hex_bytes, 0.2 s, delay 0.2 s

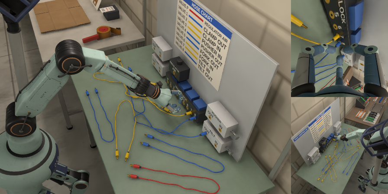R 162 997 965, 76 65 9, 60 -64 -47, 22, tips 0 -19 133, 16 9 133, -16 9 133. Base. Camera 1105, 0 70 72, 100 0 0

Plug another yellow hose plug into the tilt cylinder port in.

84E76774F7756E9A21D81800800800800800800800800800800800800
